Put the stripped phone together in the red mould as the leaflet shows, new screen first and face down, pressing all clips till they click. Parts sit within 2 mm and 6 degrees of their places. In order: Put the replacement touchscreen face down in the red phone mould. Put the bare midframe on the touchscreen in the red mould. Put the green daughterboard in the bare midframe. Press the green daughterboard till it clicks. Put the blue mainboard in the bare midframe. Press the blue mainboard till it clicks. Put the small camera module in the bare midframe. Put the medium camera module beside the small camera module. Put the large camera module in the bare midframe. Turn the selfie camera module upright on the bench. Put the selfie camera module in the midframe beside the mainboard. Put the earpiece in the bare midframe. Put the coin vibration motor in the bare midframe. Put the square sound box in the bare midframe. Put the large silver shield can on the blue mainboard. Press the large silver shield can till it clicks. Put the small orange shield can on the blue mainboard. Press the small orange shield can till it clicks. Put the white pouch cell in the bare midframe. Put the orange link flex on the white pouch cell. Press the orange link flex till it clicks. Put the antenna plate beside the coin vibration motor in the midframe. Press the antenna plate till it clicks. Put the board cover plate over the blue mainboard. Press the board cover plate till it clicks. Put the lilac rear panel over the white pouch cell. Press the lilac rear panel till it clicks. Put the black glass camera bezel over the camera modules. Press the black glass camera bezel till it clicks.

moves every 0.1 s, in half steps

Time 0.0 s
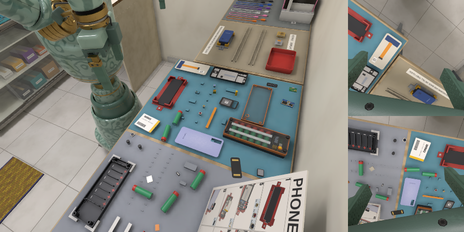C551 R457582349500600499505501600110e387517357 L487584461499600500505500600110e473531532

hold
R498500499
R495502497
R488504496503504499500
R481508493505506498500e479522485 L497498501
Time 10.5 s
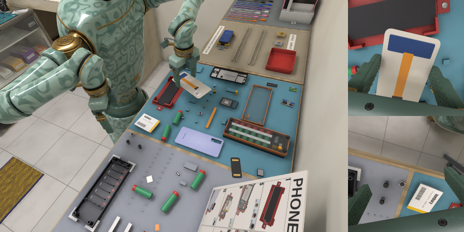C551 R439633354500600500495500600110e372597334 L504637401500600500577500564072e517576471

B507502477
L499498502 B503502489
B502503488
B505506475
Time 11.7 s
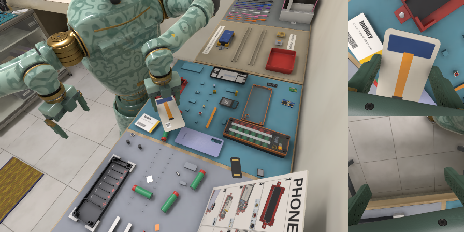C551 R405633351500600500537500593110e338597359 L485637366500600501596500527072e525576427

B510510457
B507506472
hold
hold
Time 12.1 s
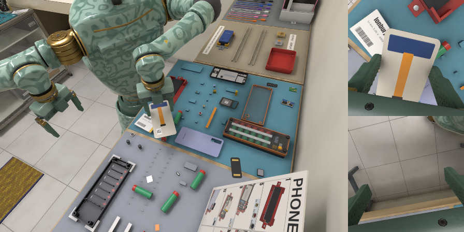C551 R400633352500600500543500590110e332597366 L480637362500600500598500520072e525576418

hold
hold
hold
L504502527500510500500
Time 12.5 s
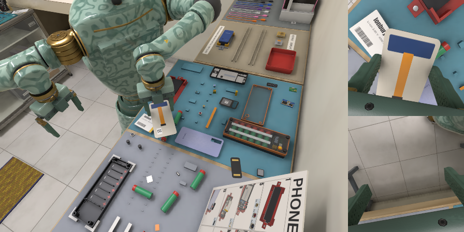C551 R400633352500600500543500590110e332597366 L480637362500600500598500519072e525576418

L510504555500522500500
L517504585500532500500
L521508605500540500500
L522510615500544500500
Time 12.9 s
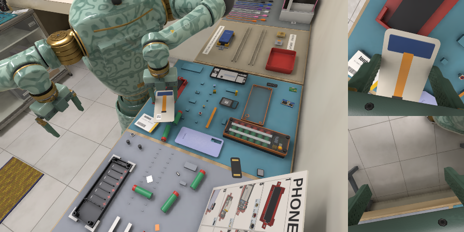C551 R400633352500600500543500590110e332597366 L484639381500600499600500494072e537575426

L523510617502546501500
L522510615503546499500
L522512607503542499500
L516518587503532499500
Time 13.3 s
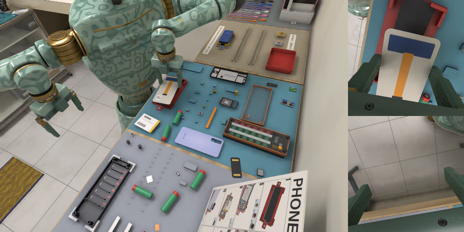C551 R400633352500600500543500590110e332597366 L489641402500600499594500467072e550577438

L511526562503522499500
L505532534503514499500
L502532514
L502522505500502500500
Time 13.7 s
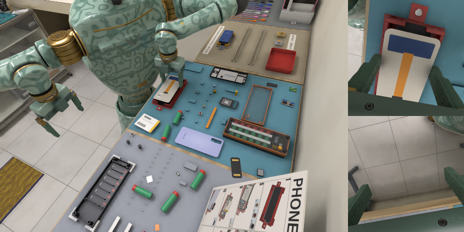C551 R400633352500600500543500590110e332597366 L490648410500600501590500456072e554582441

hold
hold
hold
L501506503e503516499
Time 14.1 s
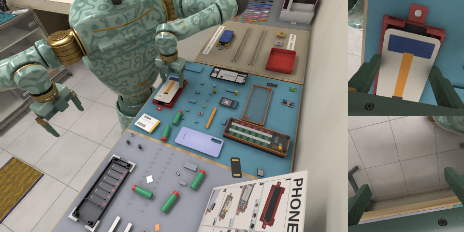C551 R400633352500600500543500590110e332597366 L490649410500600500590500456072e554583441

L500514504499500502500e504522500
L500514504
L501512503
L500512500
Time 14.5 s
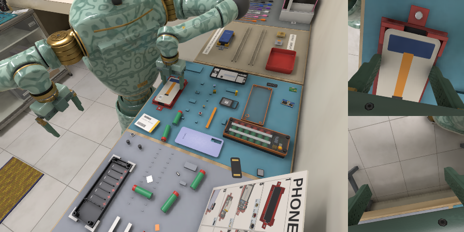C551 R400633352500600500543500590110e332597366 L491652411500600500590500456072e555586441

L500512500
hold
L499502502498500499510
L499500502500500500505
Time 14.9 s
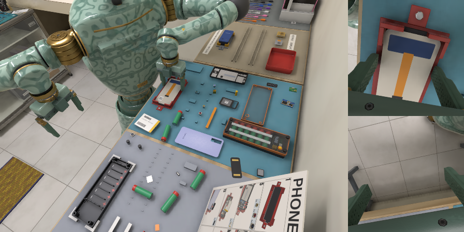C551 R400633352500600500543500590110e332597366 L491653411500600500590500456080e555587441

L500500500500500500500
hold
L499496502
L499486502
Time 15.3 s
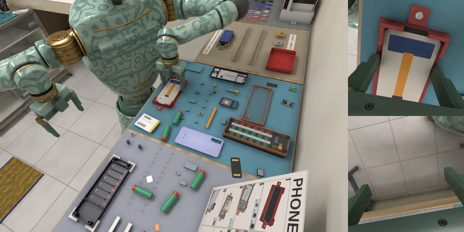C551 R400633352500600500543500590110e332597366 L491653411500600500590500456077e555587441

L499476502
L500472500
L500474500
hold
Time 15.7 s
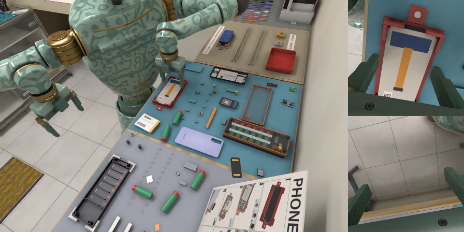C551 R400633352500600500543500590110e332597366 L491647411500600500590500456077e555583442

hold
L499498502
L499498502
hold
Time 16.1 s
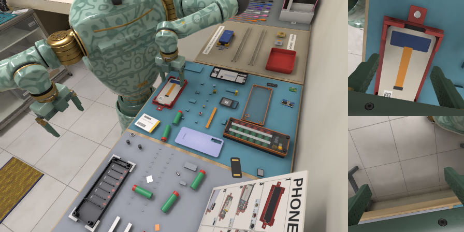C551 R400633352500600500543500590110e332597366 L491647411500600500590500456077e555582442

Le492470503
Le483434507
Le473420509
Le465420507
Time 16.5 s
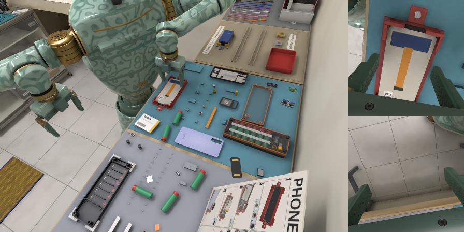C551 R400633352500600500543500590110e332597366 L490647411500600500590500456077e552572443

Le462424508
L501500503500502500500e455424509
Le448424509
Le454442506
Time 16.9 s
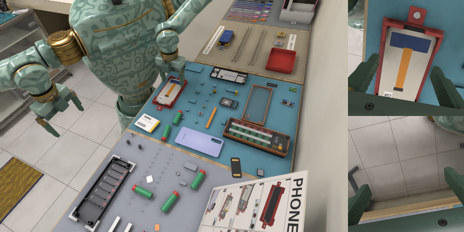C551 R400633352500600500543500590110e332597366 L491647411500600499590500456077e543556444

hold
hold
hold
hold
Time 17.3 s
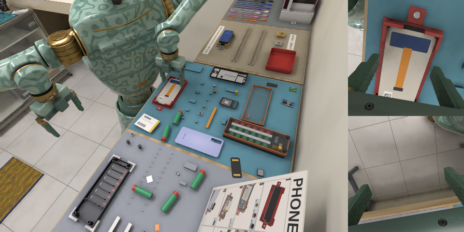C551 R400633352500600500543500590110e332597366 L491647411500600499590500456077e540552445

L513480502500508500500
L533464506501520498506
L567470509501542498500
L597488513501562498500
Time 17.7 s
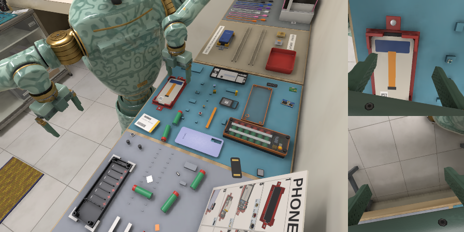C551 R400633352500600500543500590110e332597366 L500642412500600500578500437083e546553452

L616498514501574498500
L620500516501576498500
L617500517502576496500
L618500515502576496500
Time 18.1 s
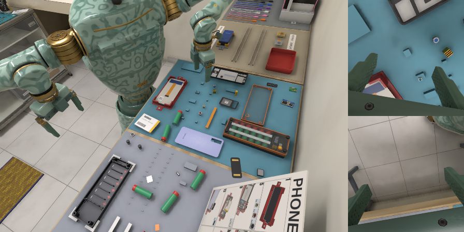C551 R400633352500600500543500590110e332597366 L524642415499600500533500406083e562567471

L620500516502578496500
L620500516502578496500
L615500516502574496500
L609502515501570498500
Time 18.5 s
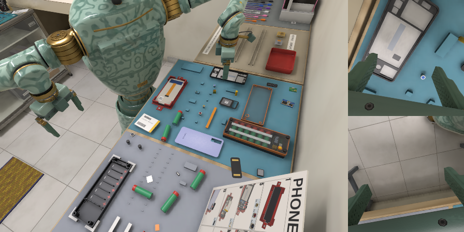C551 R400633352500600500543500590110e332597366 L549642418499600500478500402083e567579486

L586508512501554498500e504526531
L556512508501536498500
L528508503501518498500
L508504502501506498500
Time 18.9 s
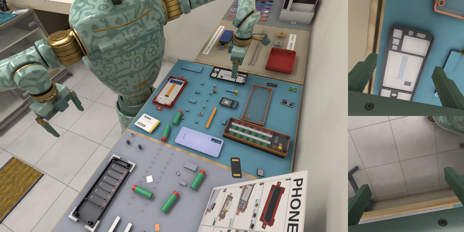C551 R400633352500600500543500590110e332597366 L559644419499600500456500410083e568583490

hold
hold
L500498500
hold
L500498500
hold
L500498500
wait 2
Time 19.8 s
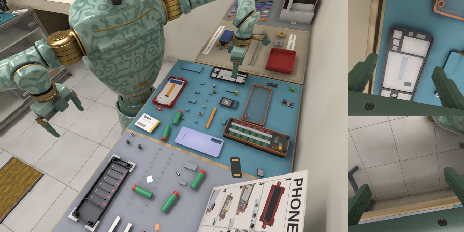C551 R400633352500600500543500590110e332597366 L559644419500600500457500410083e568583490

L497514501
L495528502
L496532503
L496528503
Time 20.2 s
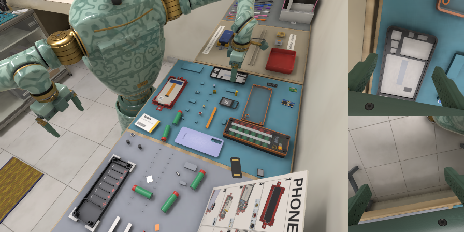C551 R400633352500600500543500590110e332597366 L559649419500600500457500410083e569585490

L497522501
L500516500
L500508500
hold
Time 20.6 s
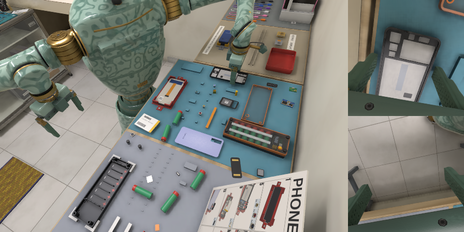C551 R400633352500600500543500590110e332597366 L558652419500600500457500410083e569587489

hold
L499498502500502500482
hold
hold
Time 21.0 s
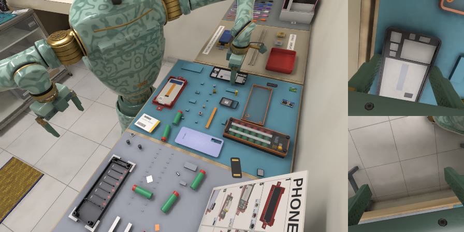C551 R400633352500600500543500590110e332597366 L558652419500600500456500410072e569587489

hold
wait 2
L500476500500500500504
L495452497500504500500
L471446492500516500500
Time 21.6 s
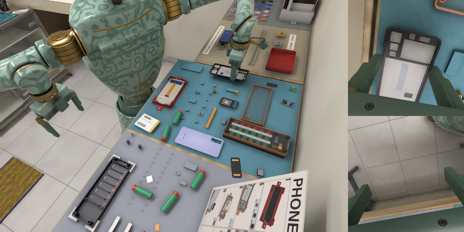C551 R400633352500600500543500590110e332597366 L557646419500600500454500411072e569585490

L441458484500534500500
L414476474500550500500
L397492468500562500500e494478436
L388500468499566502500
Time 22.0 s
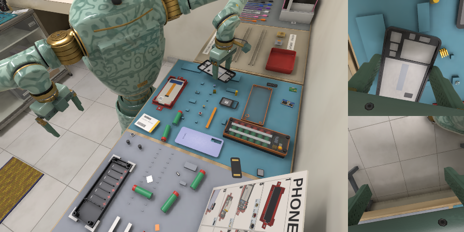C551 R400633352500600500543500590110e332597366 L539642413501600500424501435072e568581481

L387500467501568503500
L387500467501568503500
L385500466499568502500
L387498467499568502500
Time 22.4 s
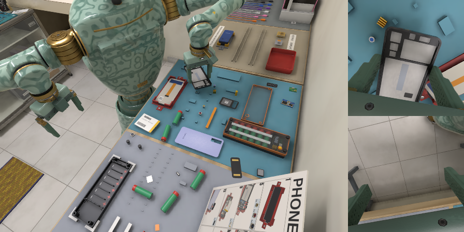C551 R400633352500600500543500590110e332597366 L518642407501600500404501473072e564578462

L387500467499568502500
L387500467499568502500
L388500468499566502500e442504403
L402504473499556502500e445508418
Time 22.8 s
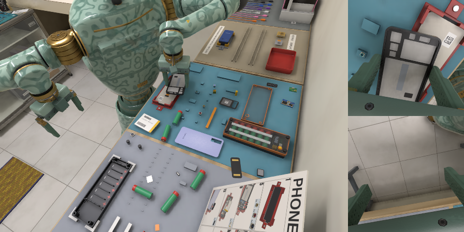C551 R400633352500600500543500590110e332597366 L495642401501600500403501522072e554579441

L423512479499544502500e454516436
L453522487499528502500
L477528493499514502500
L493520496
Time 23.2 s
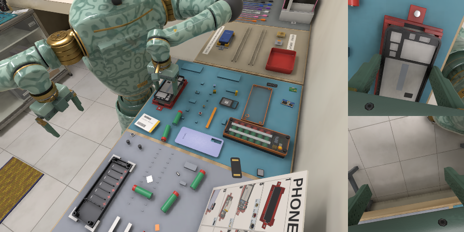C551 R400633352500600500543500590110e332597366 L484646398500600500410500544072e547583431

hold
hold
L499498502
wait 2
L502506501
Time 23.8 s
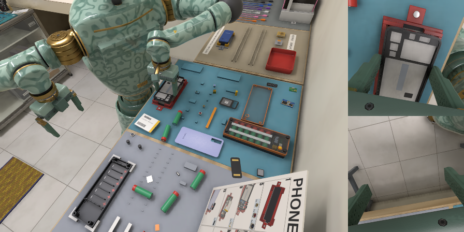C551 R400633352500600500543500590110e332597366 L484647397500600500410500544072e547584431

L501514503
L501518503
L502514501498500499500
L500514500
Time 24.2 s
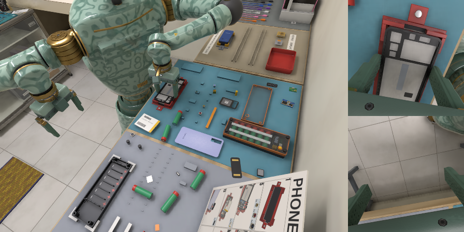C551 R400633352500600500543500590110e332597366 L484650398500600499410501544072e547586431

L499516502
L499514502
L499518502
hold
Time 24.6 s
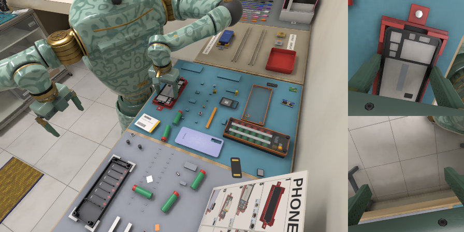C551 R400633352500600500543500590110e332597366 L484652398501600499410501544072e547587431

hold
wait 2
L499508502
L499500502502500501510
L499498502502500501505
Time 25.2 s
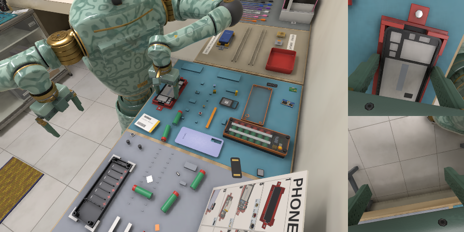C551 R400633352500600500543500590110e332597366 L484652398500600500410500544082e547587431

L499498502500500500500
hold
hold
hold
L502476501500498500500
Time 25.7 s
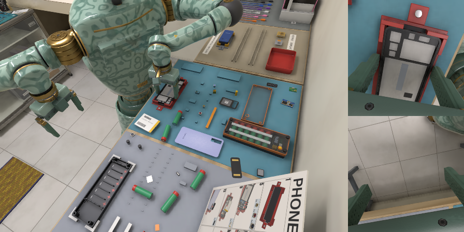C551 R400633352500600500543500590110e332597366 L484652398500600499410500544077e547587431

L509454500500490500460
L530450499502468501460
L553464502504442500463
L569482501504426500500
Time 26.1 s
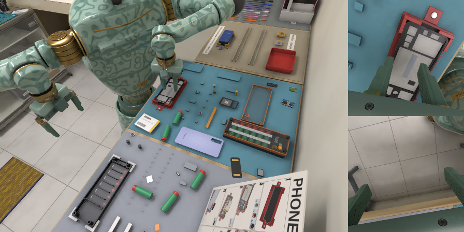C551 R400633352500600500543500590110e332597366 L490643398500600501403500523031e550579436

L573494501504418500500
L575498502506416501500
L575498502506416501500
L573500501506418501500e519480546
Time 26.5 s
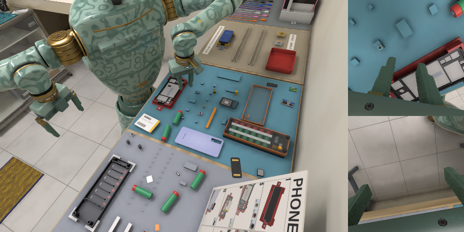C551 R400633352500600500543500590110e332597366 L506642398498600504407499462032e556575447

L574500500504418502500e518482545
L574500500504416502500
L573500501504416502500
L574498500503418504500
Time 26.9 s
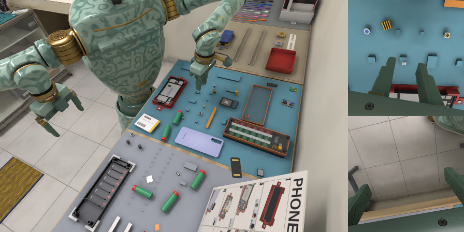C551 R400633352500600500543500590110e332597366 L519642398493600505440500420032e560573456

L574500500500418504500
L574500500500416504500e510492541
L574500500500418504500
L573498497500418504500
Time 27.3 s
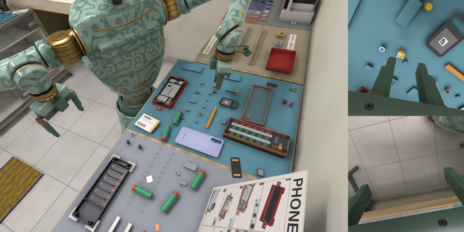C551 R400633352500600500543500590110e332597366 L537642397487599499505500400032e562572465

L573498497498416504500e513512536
L575498498498416504500e512514533
L575500498496416503500e513520531
L576498496496418503500e510516525
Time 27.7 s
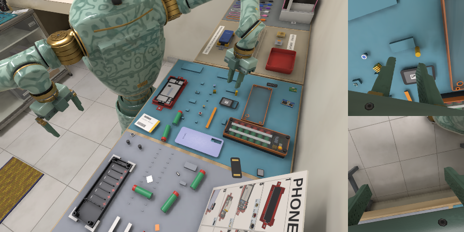C551 R400633352500600500543500590110e332597366 L553642396487599490562500421032e565575472

L575498498496418503500e506508523
L578498497495416502500e507512522
L578498497494416499500e505510516
L579500500494416499500e504510509
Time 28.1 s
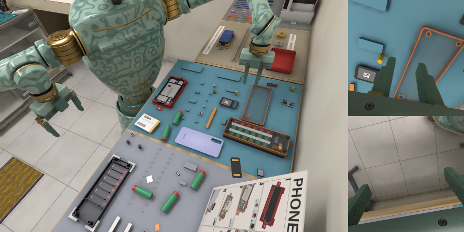C551 R400633352500600500543500590110e332597366 L569642395494598481596500471032e566577476

L579498500494416499500e504508506
L579500500494416499500
L579498500495416497500e501502494
L579496500493416496500e502502487
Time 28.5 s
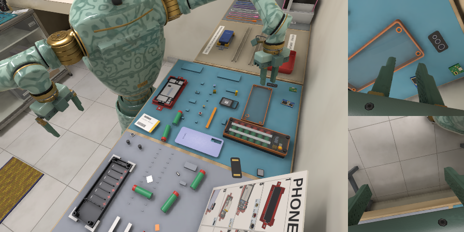C551 R400633352500600500543500590110e332597366 L584642395506597478597500525032e567578476

L578498501494416495500e497504479
L580500502496416495500e497508471
L577500503496420495500e496506464
L563504503496432495500e495508466
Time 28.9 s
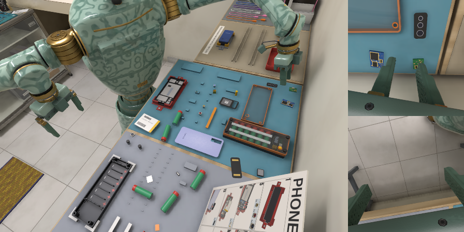C551 R400633352500600500543500590110e332597366 L603642395521596484559500581032e566580470

L548508502498448495500e498518470
L526506502499470497500
hold
hold
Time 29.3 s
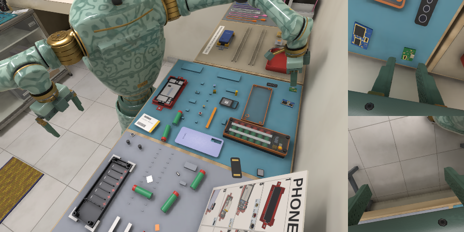C551 R400633352500600500543500590110e332597366 L610643395526596490537500593032e566582466

hold
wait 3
L499500502
hold
hold
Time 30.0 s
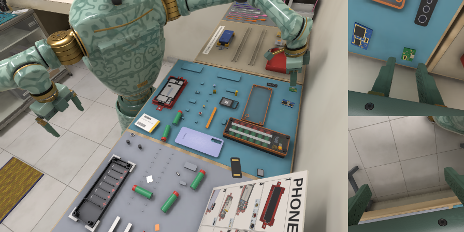C551 R400633352500600500543500590110e332597366 L610643395526596490538500593032e566582466

hold
L500502500
L502506501
L502508501
L502510501
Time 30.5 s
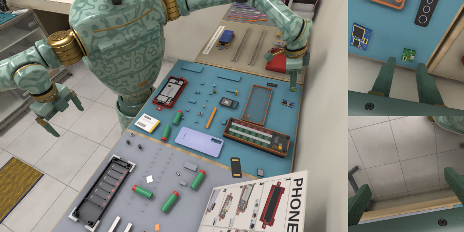C551 R400633352500600500543500590110e332597366 L610645395526596490538500593032e566583466

L504510502
L504510500
L504510500
L502510501
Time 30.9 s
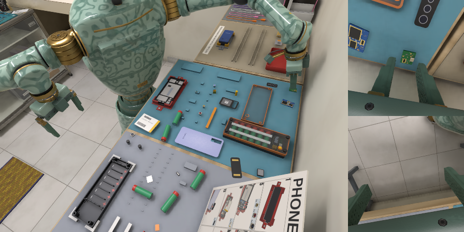C551 R400633352500600500543500590110e332597366 L611647395526596490537500593032e566584465

L502510501
L502510501
L502510501500502500500
L504510502
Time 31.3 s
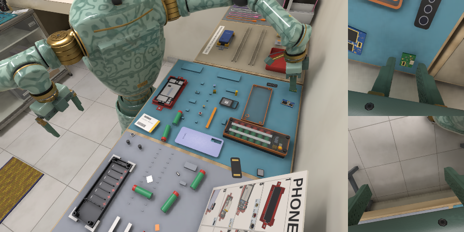C551 R400633352500600500543500590110e332597366 L611649395526596489538500592032e566585465

L504510502
L504510500
L504510500
L504510502
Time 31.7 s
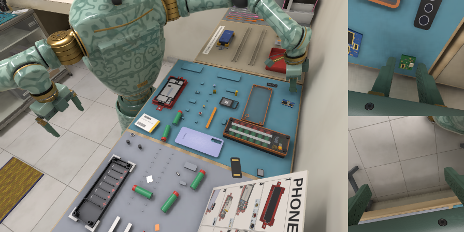C551 R400633352500600500543500590110e332597366 L612652395526596489538500592032e566587465

L501510503
L500510500
L500510500
L500498500
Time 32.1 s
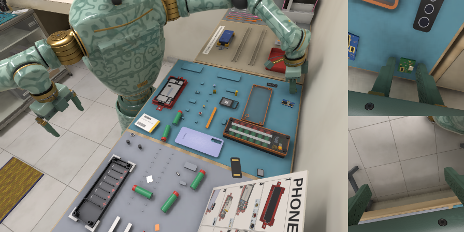C551 R400633352500600500543500590110e332597366 L613654395526596489538500592031e567588464

hold
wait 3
L499500502
hold
hold
